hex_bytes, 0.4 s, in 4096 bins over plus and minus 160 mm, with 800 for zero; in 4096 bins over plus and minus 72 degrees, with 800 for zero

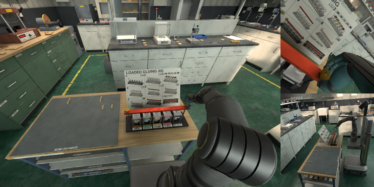R 298 493 438, 0 100 -1, 7 1 100, 29, tips 12 19 104, 18 60 105, 3 60 105. Base. Camera 633, 0 67 75, 100 0 0

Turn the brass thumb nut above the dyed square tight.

7FB7FA7F47FB8002FBA4C800800800800800800800800800800800800
